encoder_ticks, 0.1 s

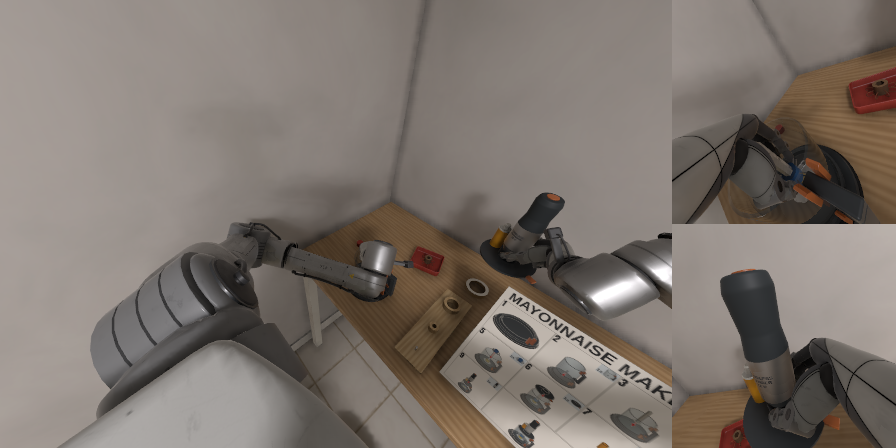R joints 65 37 -56 99 -149 62 -67, 701 52 296, 27 67 -69, 93 -36 2, 37, tips 14 23 134, 26 75 136, 7 77 135, -11 47 60. L joints 24 54 -55 118 11 -98 109, 552 358 80, 5 5 -100, -65 -76 -7, 27, tips 15 -28 134, 27 -71 135, 7 -70 135, -11 -46 60. Torso joints 867. Base. Camera 115 64 724, 51 56 -65, 73 -68 0
2792,2469,1411,3176,354,2754,1291,37,14,23,134,26,75,136,7,77,135,-11,47,60,2319,2665,1426,3386,2169,938,3289,27,15,-28,134,27,-71,135,7,-70,135,-11,-46,60,867,0,0,2048

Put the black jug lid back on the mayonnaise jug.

2793,2465,1410,3178,353,2758,1292,22,13,60,121,23,57,130,6,57,128,-11,46,60,2336,2684,1437,3425,2197,906,3288,27,15,-28,134,27,-72,135,7,-71,135,-11,-46,60,868,0,0,2048
